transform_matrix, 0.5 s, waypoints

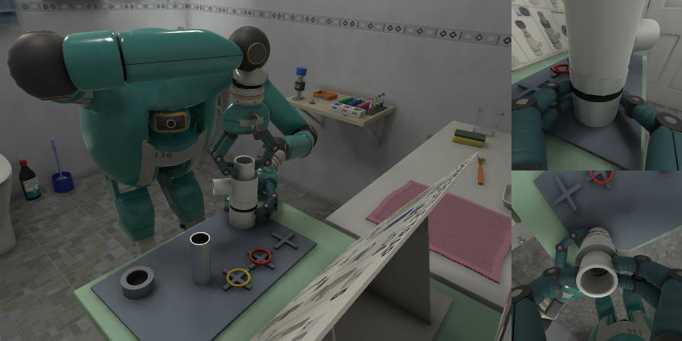R 481 -18 930, -3 2 -100, -25 -97 -1, 33, tips 0 -26 129, 12 24 130, -12 24 131. L 478 -14 831, 53 -82 -20, -84 -55 1, 50, tips 0 34 145, 12 -33 146, -12 -34 146. Camera 966 -380 1254, -69 55 -47, 61 79 4
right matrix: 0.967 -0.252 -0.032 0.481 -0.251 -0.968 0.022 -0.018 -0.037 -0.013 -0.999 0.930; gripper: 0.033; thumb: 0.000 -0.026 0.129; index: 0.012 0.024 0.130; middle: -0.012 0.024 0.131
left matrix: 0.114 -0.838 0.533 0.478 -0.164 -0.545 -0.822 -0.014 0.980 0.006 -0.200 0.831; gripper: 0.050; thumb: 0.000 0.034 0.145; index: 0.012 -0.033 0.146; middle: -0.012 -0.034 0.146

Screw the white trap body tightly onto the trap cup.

right matrix: 0.257 -0.966 -0.015 0.481 -0.966 -0.258 0.034 -0.017 -0.037 0.006 -0.999 0.930; gripper: 0.018; thumb: 0.000 -0.016 0.125; index: 0.012 0.015 0.127; middle: -0.012 0.015 0.128
left matrix: 0.119 -0.837 0.534 0.478 -0.166 -0.547 -0.821 -0.014 0.979 0.008 -0.204 0.829; gripper: 0.036; thumb: 0.000 0.000 0.134; index: 0.012 -0.006 0.138; middle: -0.012 -0.005 0.137
